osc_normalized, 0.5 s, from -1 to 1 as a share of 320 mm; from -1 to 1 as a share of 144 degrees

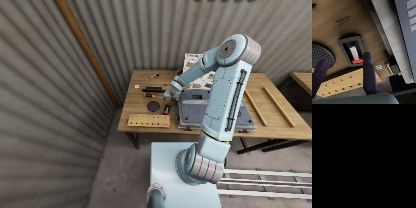R 483 51 92, 0 0 -100, -33 -94 0, 64. Base. Head 0 55. Camera 13 185 741, 57 0 -82, 0 -100 0

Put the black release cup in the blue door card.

[-0.018, 0.011, -0.035, 0.000, 0.001, 0.001, -0.79, 0.000, 0.000, 0.000, 0.000, 0.000]
